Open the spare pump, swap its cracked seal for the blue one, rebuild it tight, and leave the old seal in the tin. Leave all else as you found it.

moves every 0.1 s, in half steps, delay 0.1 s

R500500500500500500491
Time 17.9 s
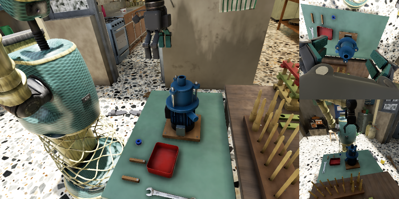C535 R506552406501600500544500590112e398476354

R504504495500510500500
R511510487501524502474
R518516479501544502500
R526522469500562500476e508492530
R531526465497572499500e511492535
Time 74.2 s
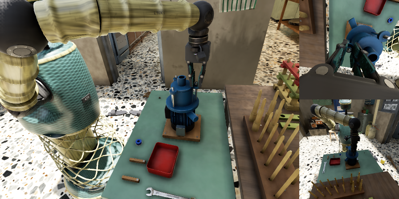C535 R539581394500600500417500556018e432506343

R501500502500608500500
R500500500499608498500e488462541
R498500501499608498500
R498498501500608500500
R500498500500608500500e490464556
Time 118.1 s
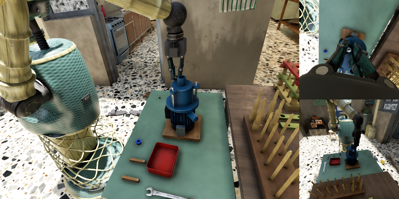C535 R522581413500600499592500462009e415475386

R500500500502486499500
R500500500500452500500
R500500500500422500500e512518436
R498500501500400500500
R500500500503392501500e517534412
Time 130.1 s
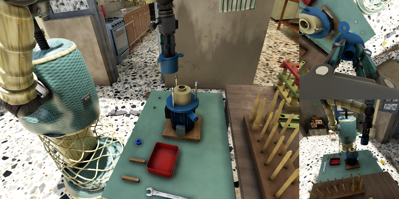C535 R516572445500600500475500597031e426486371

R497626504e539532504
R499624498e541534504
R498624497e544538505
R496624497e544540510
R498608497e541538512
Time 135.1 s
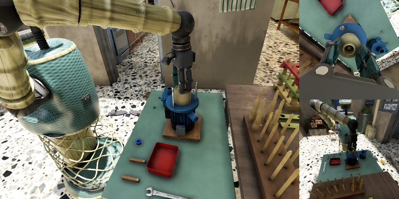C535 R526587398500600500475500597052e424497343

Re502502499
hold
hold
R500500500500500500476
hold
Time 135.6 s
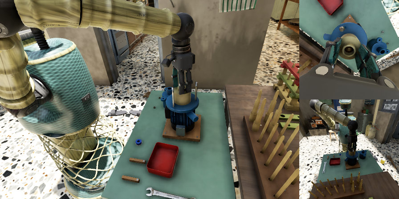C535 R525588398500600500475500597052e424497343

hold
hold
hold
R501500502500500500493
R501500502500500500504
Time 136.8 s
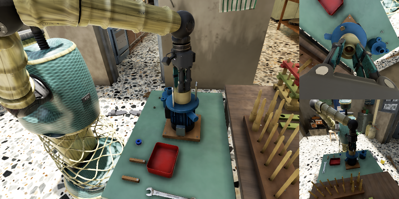C535 R525583398500600500475500597032e422496344

R501424502e483482507
R501418502e483480510
R500418500e485482511
R501426490e486484508
R503442477e488490500
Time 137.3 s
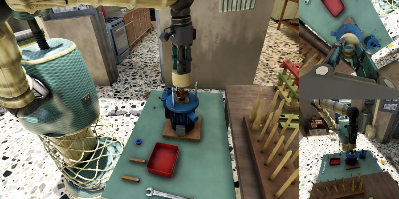C535 R525562398500600500475500597032e418491346

R507464450e489502485
R512484422e490512469
R514496398e490520457
R516500381e490524453
R516500377e491526455
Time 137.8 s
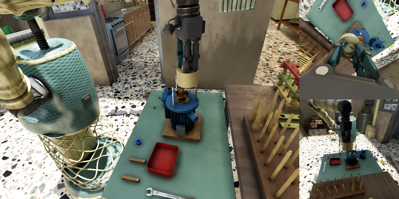C535 R529557375500600500475500597032e415494337

R516498377e493526458
R516500377e496526461
R517502374e500530463
R519502375e502530467
R517510378e507532471
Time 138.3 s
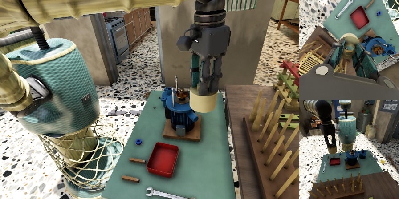C535 R533557341500600501475499597032e414503326

R517528383e508538470
R515550391e511544466
R512576411e511544466
R508598436e508544466
R505616463497500499500e507544468
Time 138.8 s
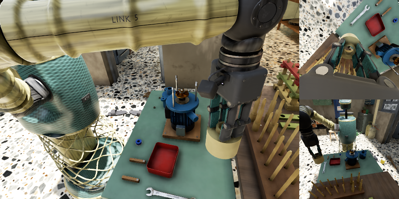C535 R536573314499600500475500597032e417514317

R505622484e507544471
R502624495e507542476
R500626500e510544476
R498624501e512544480
R497622504e514544483
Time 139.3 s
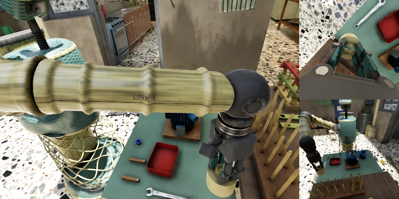C535 R537608311500600499475500597032e419526310

R498604501e513540486
R498584501e513532490
R498558501e509524492
R499536503
R500518500
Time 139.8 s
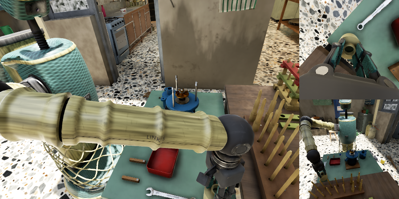C535 R537629311500600500475500597032e422534308

R500508500
hold
hold
R500500500
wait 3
R500500500500500500519
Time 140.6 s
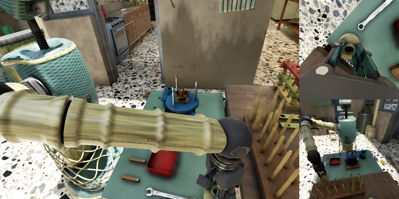C535 R537629311500600500475500597032e422535308

hold
hold
hold
hold
hold
R501474502
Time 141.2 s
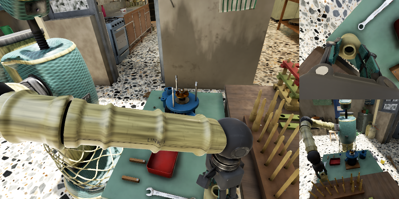C535 R537629311500600500475500597051e422535308

R499442503500504500500
R499406503500518500500e486458512
R499384503500534500500e485450518
R501372502500546500500e485442527
R501368506500556500500e489438534
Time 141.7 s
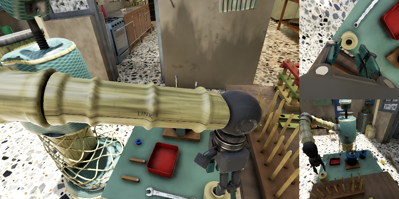C535 R537604311500600500497500600051e419523312

R499370523498566501500e491434542
R496382541499572503500
R491400569501574502500
R487420592500576500496
R486448613500572500500e488432564
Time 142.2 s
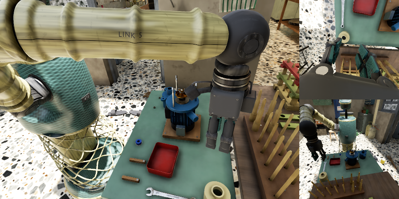C535 R535575326500600500561500580051e415503326

R484472623500568500494e492440564
R484490628500564500500e495444569
R483496629501560502500e498446574
R482500632501558502500e501450580
R483500629500558500496e501452584
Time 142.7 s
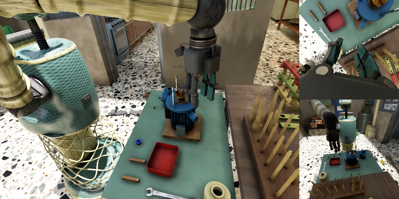C535 R530571361500600500595500532045e414488346

R483500629500558500500e500456590
R484498628500556500500e500460594
R485500621500554500500e500464594
R488504605502548499500
R490514572503534501500
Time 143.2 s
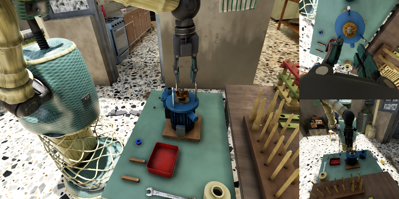C535 R526572394500600499598500481041e414477371

R494522538503518501500
R498518513
R499506503
R501500502500500500500
R500500500
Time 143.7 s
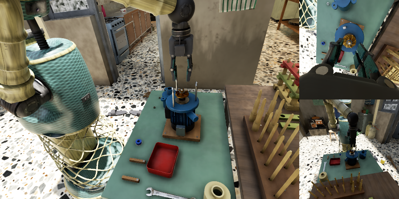C535 R525575399500600500596500473041e415476376

R500504500500500500489
R500518500
R500538500500500500479
R500552500e517512493
R500554500e518514492
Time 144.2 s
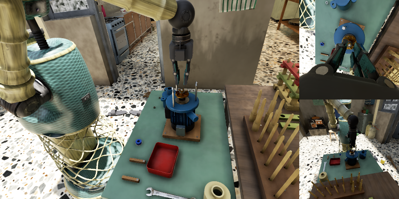C535 R525582399499600500596500473020e417478375

R500544500
R498534501
R500518500
R500508500
R500502500
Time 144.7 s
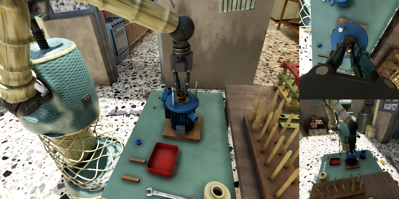C535 R525590399500600500596500473020e420480375

hold
hold
R500498500500500500480
hold
hold
hold
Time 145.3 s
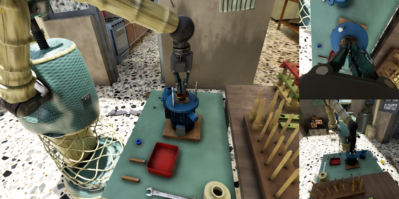C535 R526590398500600500596500473008e420480375

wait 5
R499498503
hold
hold
R498498501500474500500
R500498500500446500500e502514455
R500498500502422499500
R500498500502402499500e507532423
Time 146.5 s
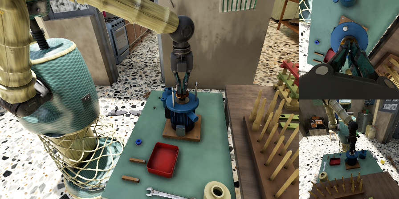C535 R526590398500600499600500499008e421482368

R501498502503392501500
R501498502503392501500e511544421
R499498503503394501500
R499498503503392501500e513548429
R499498503503392501500
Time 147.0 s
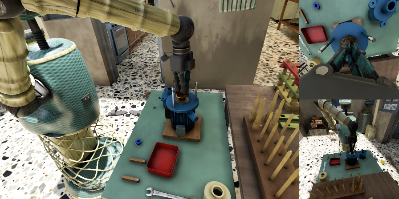C535 R526590398500600499556501583008e423493349

R499498503503394501500e512550440
R499498503503394501500
R499498503503392501500e515550448
R499498503503392501500
R499498503503392501500e513550458
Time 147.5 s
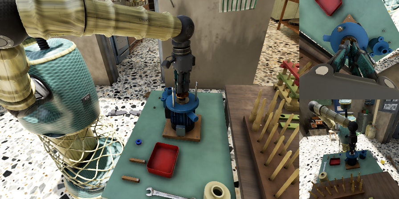C535 R526590398500600499459501591008e427506335

R499498503503394501500
R499498503503394501500e513548465
R499498503502392499500
R499498503502394499500e513546470
R499498503503394501500
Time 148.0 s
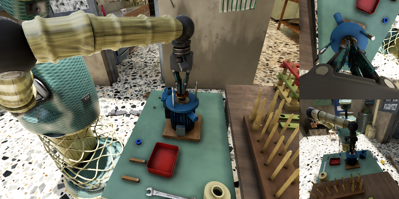C535 R525590398500600499401500514008e430518326

R499498503503392501500e512546477
R499498503502392499500
R499498503502392499500e513542482
R499498503500392500500
R499498503501392502500e512540484
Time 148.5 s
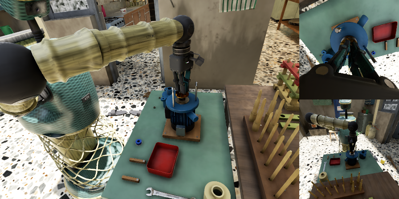C535 R525590398500600499435500424008e433528321

R499498503503392501500
R499496503503400501500e512538489
R499498503501438502500
R499498503500478500500
hold
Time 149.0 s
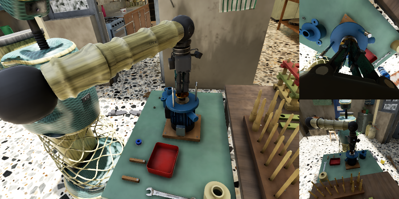C535 R525590398500600500507500400008e435536319

hold
R498500501500500500500
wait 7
R499498503500506500510
R499498503500516500500
R501498502500534500500
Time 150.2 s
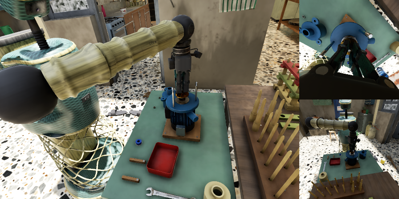C535 R525589399500600500503500400018e435535319

R500500500500554500500e496486505
R500498500500578500500
R500500500500598500500e491470509
R500498500500606500500
R500500500500608500500e489464513
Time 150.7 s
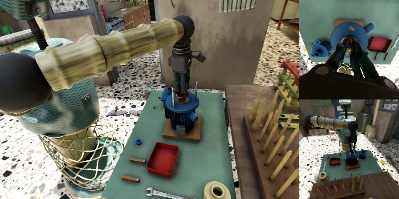C535 R526590399500600500433500426018e433528322

R500500500500610500500
R498500501500610500500e487462518
R498498501498608501500e488462520
R500498500498608501500
R501498502499608498500e489456525
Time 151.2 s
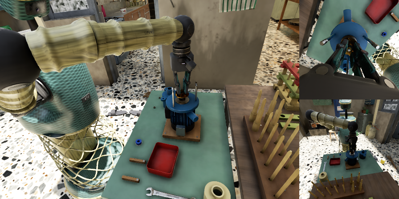C535 R526590398499600500402499519018e430517327

R499500503499606498500
R499500498500608500500e487458530
R500498500500610500500
R501498502498608501500e489456538
R500498500498606501500
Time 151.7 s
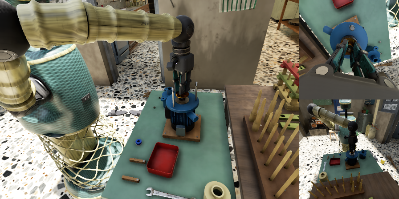C535 R525590399500600500465500594018e426505336

R500500500500608500500e488456544
R500500500500608500500
R500500500500608500500e488454552
R500498500497610499500e487454555
R498498501498608501500
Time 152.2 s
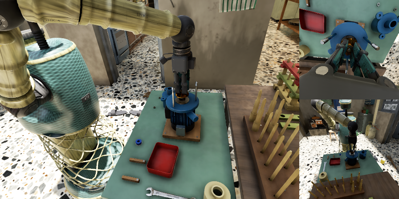C535 R526590398500600500561500579018e423492350

R498500501500608500500
R500500500499608498500e489460570
R500498500497608499500
R500498500500608500500e493468577
R501498502500602500482
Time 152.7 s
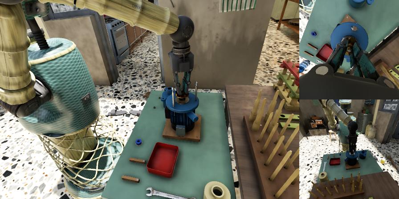C535 R525590398500600500599500489018e420482370

R500500500500568500500
R500500500500530500500
R500500500500486500500e501504486
R500500500500452500500
R500500500500422500500e505522435
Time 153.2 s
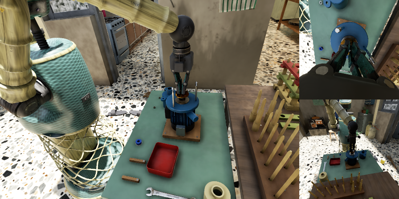C535 R526590398500600500597500475008e420481373

R500500500500400500500
R500500500502390499500e509538417
R500500500503388501500
R500500500503390501500e513546421
R500500500503390501500
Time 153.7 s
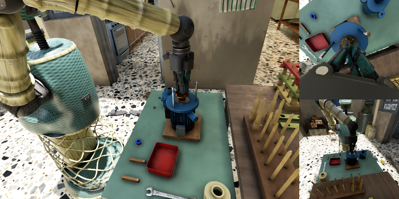C535 R526590398500600499573501568008e422490353

R500500500503390501500e512550431
R501500502503388501500e514554435
R500500500503388501500e515554441
R500500500502390499500e515550448
R498500501502390499500e512552452
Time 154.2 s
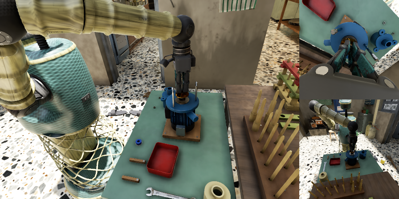C535 R525590398500600499478501597008e426503337

R500500500503392501500
R501500502501390502500e513550463
R501500502500388500500
R500500500502388499500e514548467
R500500500503390501500
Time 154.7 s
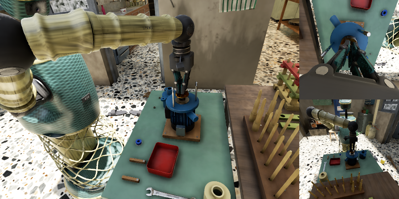C535 R525590398500600499405500530008e429516328

R500500500503392501500e513546474
R498500501502394499500
R498500501502396499500e512540480
R500498500500394500500e514544481
R500498500500392500500
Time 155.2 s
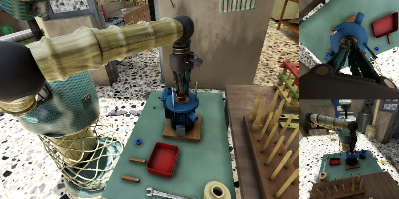C535 R525590398500600499424500435008e433527322

R500498500501396502500e511536487
R500498500501396502500
R500498500503394501500e509536488
R498498501502420499500
R500498500500464500500
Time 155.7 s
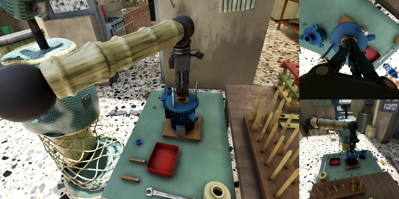C535 R525590398500600500504500400008e435536319

hold
R500498500500500500500
R500500500
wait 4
R500500500500500500500
hold
hold
hold
R500500500500508500510
R500498500500518500500
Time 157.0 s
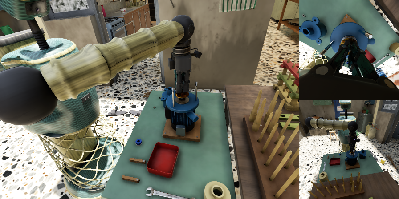C535 R525590398500600500508500400008e435536319

R499500503500534500500
R499500503498552501500e497486506
R499498503498576501500
R500500500500594500500e491470509
R500500500500604500500
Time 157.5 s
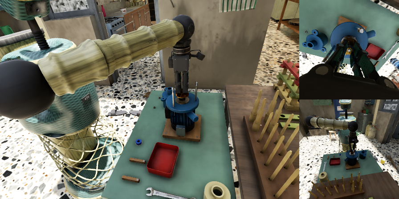C535 R526590398500600500459500409018e434530321

R500500500500608500500e489464513
R501498502499608498500
R498498501499608498500e489462518
R498498501500608500500
R500500500500608500500e489462522
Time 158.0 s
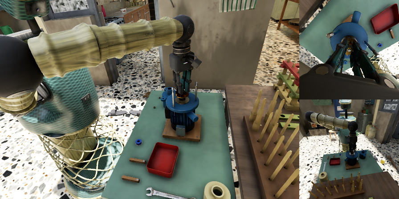C535 R525590398500600500401500486018e430519325

R500500500498608501500
R500500500498610501500e489458529
R501498502500608500500
R500500500500608500500e488456532
R500498500500608500500
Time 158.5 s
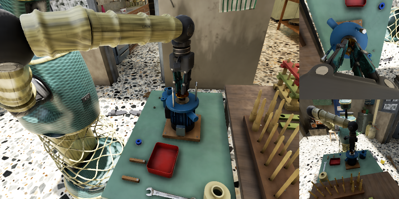C535 R526590398500600500436500577018e427508334

R498498501499608498500e487454539
R499500503497608499500
R500500500500608500500e488456548
R501498502500608500500
R500498500500608500500e487456555
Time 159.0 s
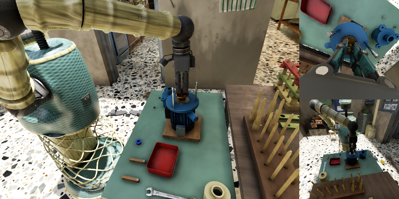C535 R526590398500600500533500595018e424495346

R500498500500608500500
R500500500498606501500e490460563
R500500500498608501500
R500500500500608500500e490462572
R498498501499608498500e489466575
